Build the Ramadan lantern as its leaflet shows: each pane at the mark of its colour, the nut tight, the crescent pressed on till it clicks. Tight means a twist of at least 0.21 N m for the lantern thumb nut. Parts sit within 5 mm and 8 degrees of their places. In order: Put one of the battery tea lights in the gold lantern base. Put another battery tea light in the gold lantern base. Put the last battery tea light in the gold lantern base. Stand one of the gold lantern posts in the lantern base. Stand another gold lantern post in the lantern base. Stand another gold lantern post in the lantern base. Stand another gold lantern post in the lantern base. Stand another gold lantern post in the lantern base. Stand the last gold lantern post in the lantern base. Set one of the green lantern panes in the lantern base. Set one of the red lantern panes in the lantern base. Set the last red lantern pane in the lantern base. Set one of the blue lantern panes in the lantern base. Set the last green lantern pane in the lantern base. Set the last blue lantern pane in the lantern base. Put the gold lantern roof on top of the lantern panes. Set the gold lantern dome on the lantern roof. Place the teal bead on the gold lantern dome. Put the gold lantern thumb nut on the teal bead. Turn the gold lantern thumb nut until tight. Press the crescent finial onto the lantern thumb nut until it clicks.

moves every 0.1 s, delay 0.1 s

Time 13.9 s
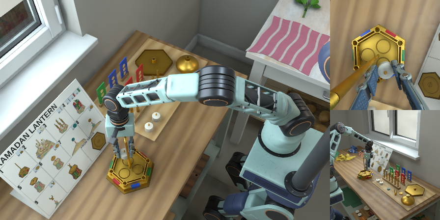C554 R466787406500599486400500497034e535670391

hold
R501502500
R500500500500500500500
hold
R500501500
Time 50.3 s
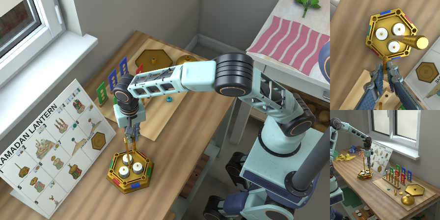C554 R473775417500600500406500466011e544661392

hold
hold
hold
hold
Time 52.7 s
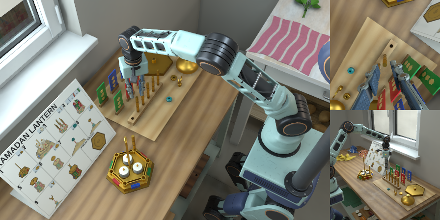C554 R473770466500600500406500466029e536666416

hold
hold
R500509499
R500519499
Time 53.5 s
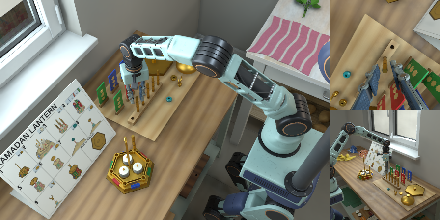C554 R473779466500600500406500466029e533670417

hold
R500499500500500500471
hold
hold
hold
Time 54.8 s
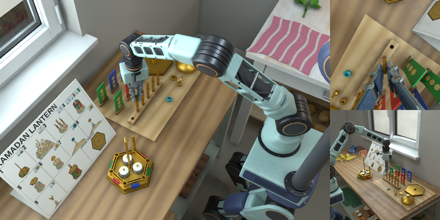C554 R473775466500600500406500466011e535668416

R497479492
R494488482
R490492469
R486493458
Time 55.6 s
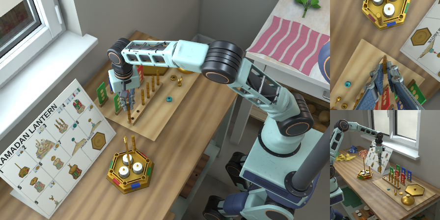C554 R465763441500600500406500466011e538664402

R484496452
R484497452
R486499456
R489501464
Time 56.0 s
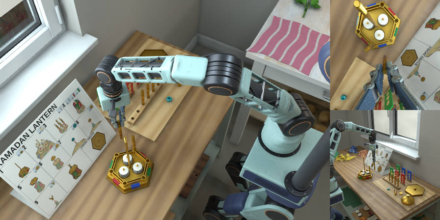C554 R459762423500600500406500466011e538665396

R493505478
R496508488
hold
R499501499
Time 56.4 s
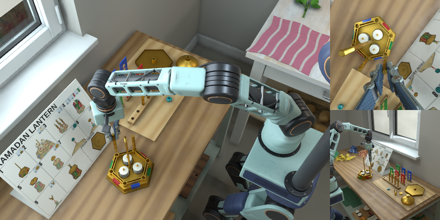C554 R456764411500600500406500466011e536668391

hold
R500500500
R500501500
R500505500
R500509500
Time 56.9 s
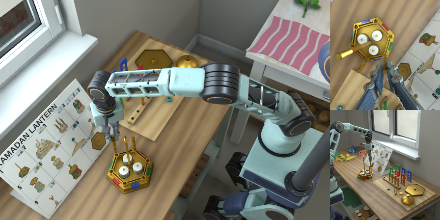C554 R456765411500600500406500466011e536668391

R500510500
R500510500
R500509500
R500507500
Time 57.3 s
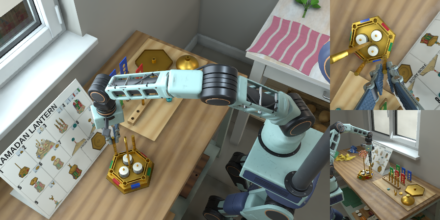C554 R456769411500600500406500466011e535670391

R501507500
R500508501
R500508500
R500507500
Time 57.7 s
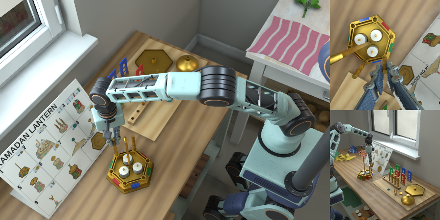C554 R456772411500600500406500466011e534671391

R500506500
R500505500
R500503500
hold
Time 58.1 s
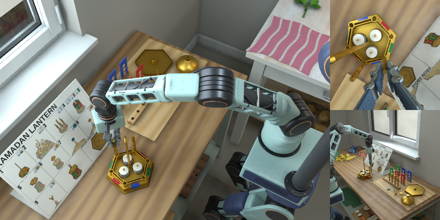C554 R456775411500600500406500466011e534671391

hold
R500501500500500500515
hold
hold
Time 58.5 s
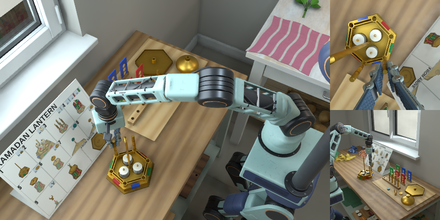C554 R456775411500600500406500466022e534672391

hold
R500494500
R500484500e504496497
R500475501
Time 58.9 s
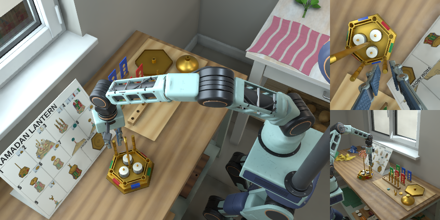C554 R456773411500600500406500466026e534671391

R501469502
R504472513
R511483529
R515493543500500500503
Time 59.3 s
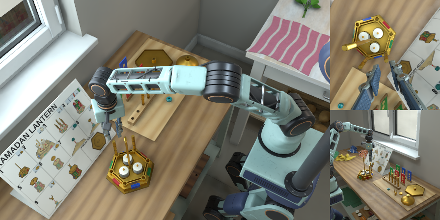C554 R457762415500600500406500466026e537667392

R517499549
R518503551
R519506550
R519506550
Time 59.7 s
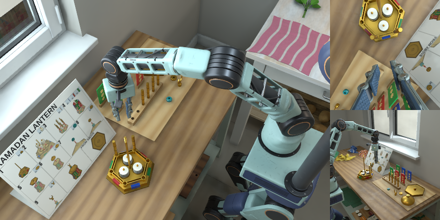C554 R465762439499600500406499466029e540663403

R519506551e498501520
R518506552
R518506550
R517507548
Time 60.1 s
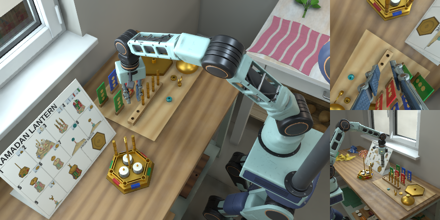C554 R472764458500600500406499466029e539663410

R515509542
R512510532
R507511518
R503509508
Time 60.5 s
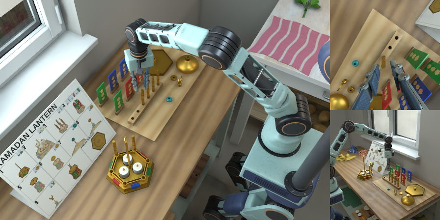C554 R479769475500600500406499466029e538665421

hold
hold
hold
hold
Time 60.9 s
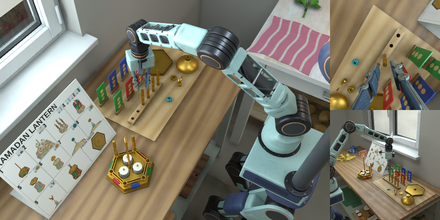C554 R479770476500600500406500466029e537666421

R500509500
R500519500
R500523500
R500519500
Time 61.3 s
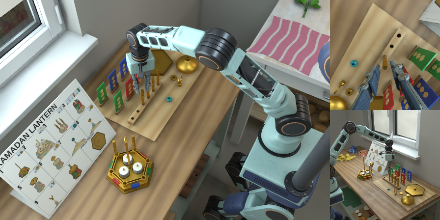C554 R479775476500600500406500466029e536667421

R500511500
R500504500
hold
R501500499500500500471
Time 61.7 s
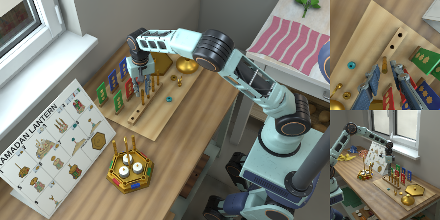C554 R479779476500600500406500466029e535669422

hold
R500500500
hold
hold
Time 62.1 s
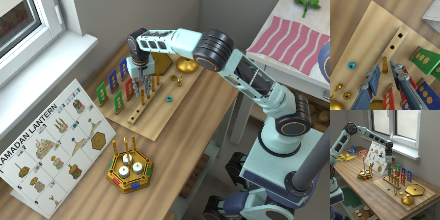C554 R479779476500600500406500466028e535669422

hold
hold
hold
hold
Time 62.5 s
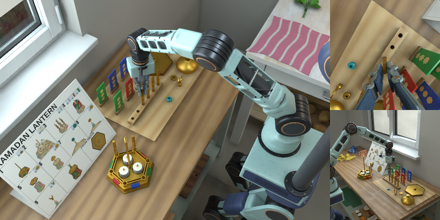C554 R479779476500600500406500466011e535669422

hold
R500490500
R500480500
R500473500
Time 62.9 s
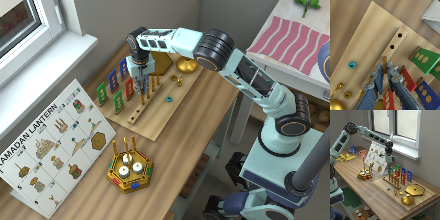C554 R479775476500600500406500466011e536667422

R500473498e506492493
R500479491500499500500e506492490
R501487481500498500500
R503493467500498499500
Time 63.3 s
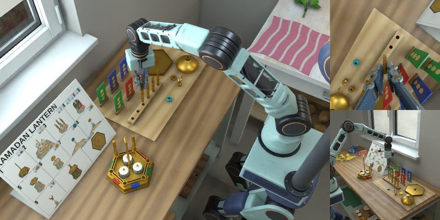C554 R479766472499600500406499465011e539663418

R505494455500497499500
R506494449500496499500
R506495449500496500500
R505496448500496500500
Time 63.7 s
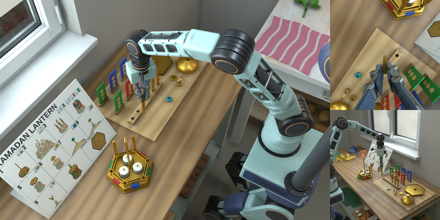C554 R481764454500600501408500461011e545658409

R505495448499497499500
R505495449499497499500
R505496448499496500500
R506496448500496500500
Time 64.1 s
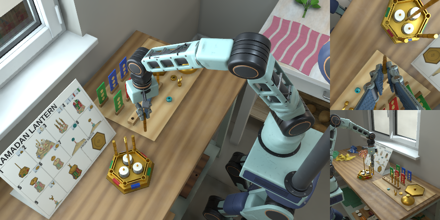C554 R484762429499600500411500455011e555651398

R506497449500497499500
R505500454499497499500
R504502462499497500500e507498486
R502505475
